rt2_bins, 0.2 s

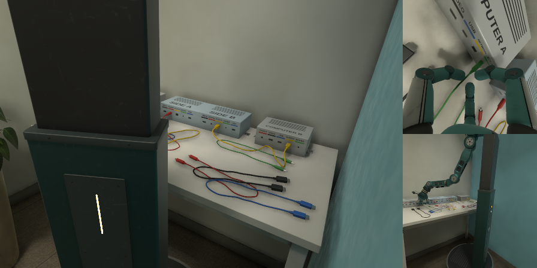R 562 146 44, 51 -23 -83, -3 -97 25, 21, tips 0 -19 136, 16 9 136, -16 9 136. Base. Camera -549 -210 454, 90 4 -43, 7 -100 5

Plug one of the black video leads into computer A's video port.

0 122 131 144 128 128 128 218 128 128 128 128 128 128 128 128 128 128 128 128
